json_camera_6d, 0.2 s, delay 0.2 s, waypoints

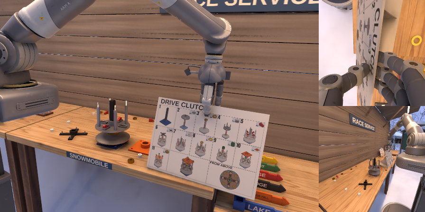R 186 14 807, -5 96 27, 38 -23 90, 0, tips 0 -16 175, 30 8 176, 0 6 178, -30 5 177. Base. Camera 496, 5 -96 -27
{"arm": {"position": [0.186, 0.014, 0.807], "rotation": [-0.925, -0.143, 0.351, 0.376, -0.229, 0.898], "gripper": 0.000, "thumb": [0.000, -0.016, 0.175], "index": [0.030, 0.008, 0.176], "middle": [0.000, 0.006, 0.178], "ring": [-0.030, 0.005, 0.177]}, "base": [0.000, 0.000, 0.000]}

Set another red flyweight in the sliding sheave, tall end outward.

{"arm": {"position": [0.201, 0.022, 0.849], "rotation": [-0.923, -0.146, 0.355, 0.381, -0.233, 0.895], "gripper": 0.000, "thumb": [0.000, -0.007, 0.171], "index": [0.030, 0.005, 0.176], "middle": [0.000, 0.001, 0.175], "ring": [-0.030, 0.001, 0.175]}, "base": [0.000, 0.000, 0.000]}
